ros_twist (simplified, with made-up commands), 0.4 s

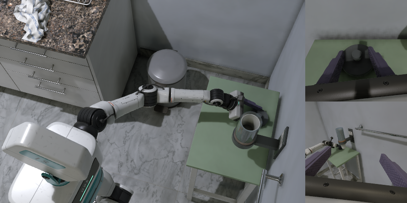R 359 -218 443, 54 81 -21, 76 -58 -28, 128. L 639 667 33, 77 24 -59, 30 -95 0, 62. Base. Camera 563 -213 1782, -21 39 -90, 91 40 -4

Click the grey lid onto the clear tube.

right_twist: {linear: {x: 0.000, y: 0.000, z: 0.000}, angular: {x: 0.00, y: 0.00, z: 0.00}}
right_gripper: {position: 0.128}
left_twist: {linear: {x: -0.001, y: 0.000, z: 0.000}, angular: {x: 0.00, y: 0.00, z: 0.00}}
left_gripper: {position: 0.019}
cmd_vel: {linear: {x: 0.000, y: 0.000}, angular: {z: 0.000}}
